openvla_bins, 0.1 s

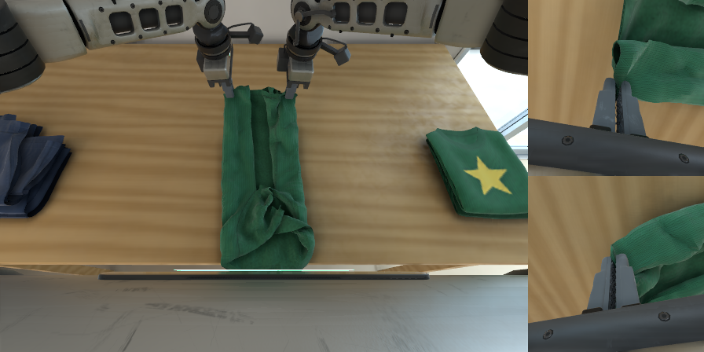R 66 -214 574, -9 36 93, 0 93 -36, 3. L -88 -218 575, 8 36 93, 0 93 -36, 4. Base. Head 0 62. Camera 500, 0 -47 -88

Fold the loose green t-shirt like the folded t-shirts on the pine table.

128 129 117 131 128 128 12 128 129 117 131 129 128 0 128 128 128 128 128
